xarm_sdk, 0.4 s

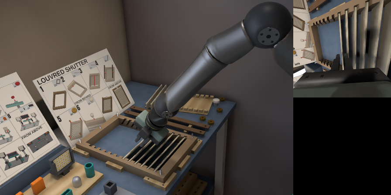R 639 154 862, 57 -7 -82, -82 -2 -57, 14. Base. Camera 118 818 1459, 52 -73 -45, -83 -55 -8
arm.set_servo_cartesian([639.0, 153.7, 862.3, -145.3, -3.7, -91.4])
arm.set_gripper_position(106)
base.move(0.0, 0.0, 0.0)

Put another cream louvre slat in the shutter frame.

arm.set_servo_cartesian([644.7, 69.9, 880.8, -154.6, -9.5, -88.4])
